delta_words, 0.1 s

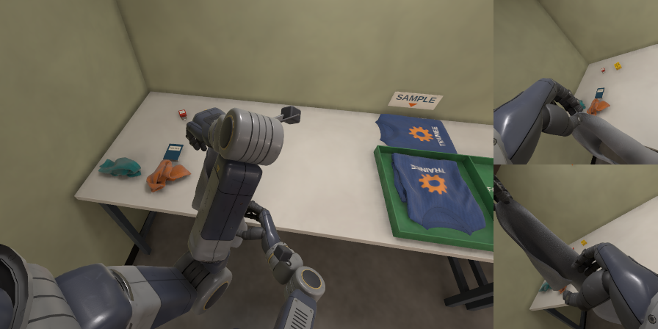R -33 580 304, -91 24 35, 34 -7 94, 43, tips 15 18 124, 21 75 125, 4 77 125, -12 77 121, -28 78 109. L -68 388 380, -14 96 24, 49 28 -83, 0, tips 14 -43 122, 21 -58 125, 4 -57 125, -13 -53 122, -28 -54 109. Base. Head 10 50. Camera 890, 0 77 64, 100 0 0

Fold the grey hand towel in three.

R left 20 down 4 away 6 tipnear 1 close 1t500500500i500500500m500498500r500500500l500500500 L right 0t504478490i499516494m500508496r501501499l500500500 B500500500
